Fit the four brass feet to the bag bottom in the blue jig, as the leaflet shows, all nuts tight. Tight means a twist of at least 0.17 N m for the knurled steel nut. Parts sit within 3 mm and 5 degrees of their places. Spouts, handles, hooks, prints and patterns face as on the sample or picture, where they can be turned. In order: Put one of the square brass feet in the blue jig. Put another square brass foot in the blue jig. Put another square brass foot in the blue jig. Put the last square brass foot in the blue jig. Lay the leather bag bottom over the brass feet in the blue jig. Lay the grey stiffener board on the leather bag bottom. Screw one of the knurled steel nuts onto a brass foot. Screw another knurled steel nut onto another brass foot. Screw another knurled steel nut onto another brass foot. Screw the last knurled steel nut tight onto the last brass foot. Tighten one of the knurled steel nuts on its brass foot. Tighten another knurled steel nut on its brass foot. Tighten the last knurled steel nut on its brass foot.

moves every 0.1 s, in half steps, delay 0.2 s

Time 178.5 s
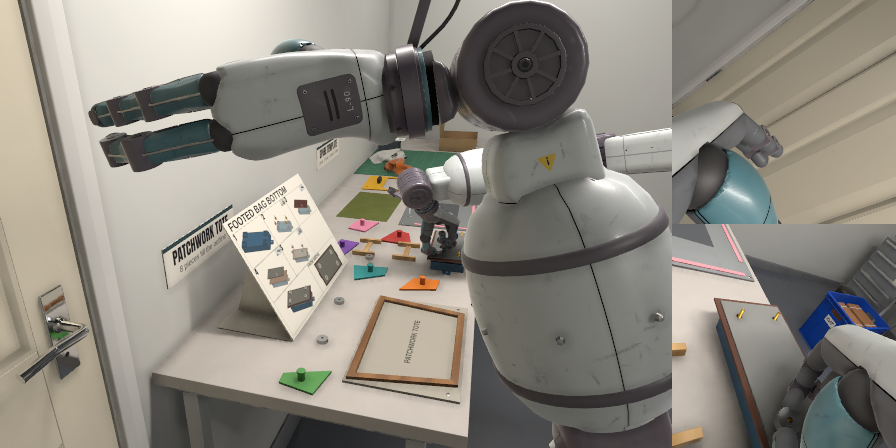C522 R573648566501600501587498549008t524538633i527577635m509556579e659574545 L468513354428509569566481572119t521514652i530370654m506370654e571607314

R501502503500486500500
R501500503500456500500t500499500i500501499
R501500503497418501500t500498500i500502500
R501498503497392501500t500496501i500504500e586458534
R503496503499382502500t500497500i500503500
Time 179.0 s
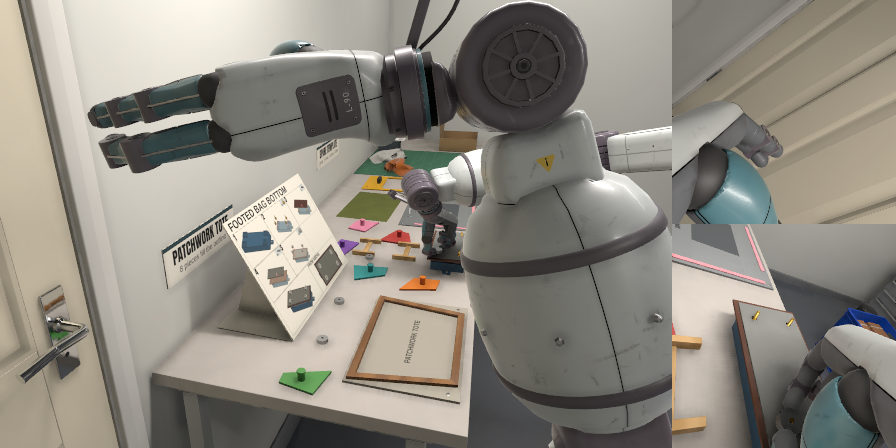C522 R573649566501600501574498567011t524536633i526578635m509556579e661573546 L468513354428510569566481572119t521514652i530370654m506370654e571607314

R501496503499380502500
R501500503499382502500m500500501e607450527
R497498503499382502500t500501500i499501500m500499504
R497496501499384504500m500498508
R497494501499394504500m500499508
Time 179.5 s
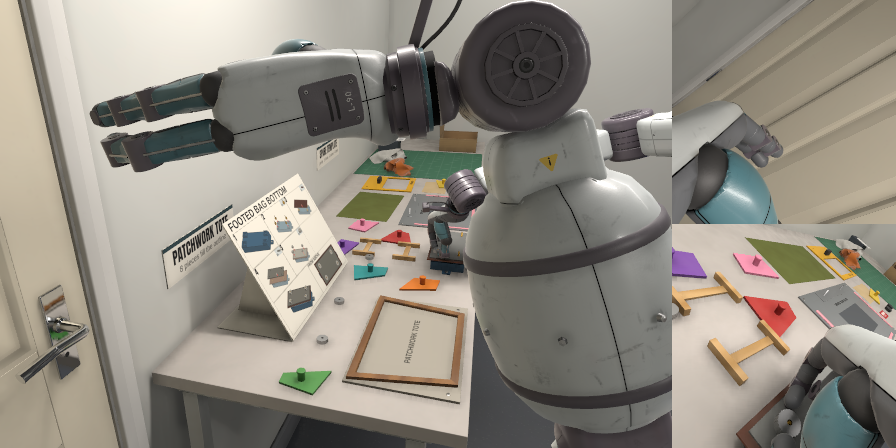C522 R573649567502600501480500598016t524532633i526582635m509556580e685562554 L468513354428509569566481572119t521514652i530370654m506370654e571607314

R499496502497410503500
R497498501497422503500m500500504
R496498500497430503500m500500503e521476502
R496498500497438503500m500500503
R495496502497446503500
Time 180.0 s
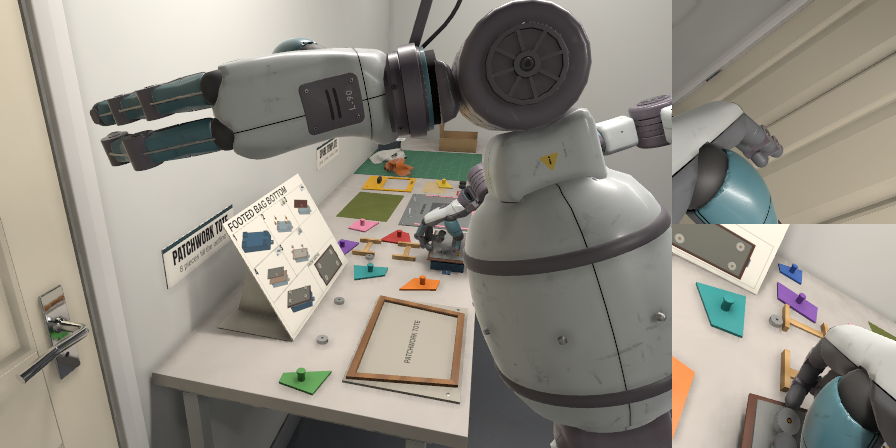C522 R573649567502600501413502550015t524533633i526583635m509554590e702554556 L469513354428509569566481572119t521514652i530370654m506370654e571607314

R497500501497450501500
R497498501499450502500m500500501
R498498499499450502500
R496498499497450501500
R496498499498448499500e477508499
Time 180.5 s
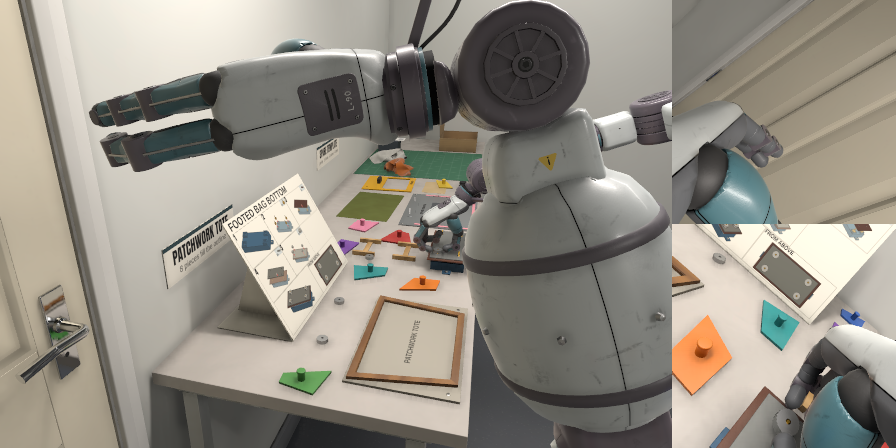C522 R572649567502600501400502504015t524533633i526583635m509554592e703552556 L468513354428509569566481572119t521514652i530370654m506370654e571607314

R498500499498448499500
R498500499500446500500e464510499
R496500499500436500500
R496498499500424500500
R499502497499412497500
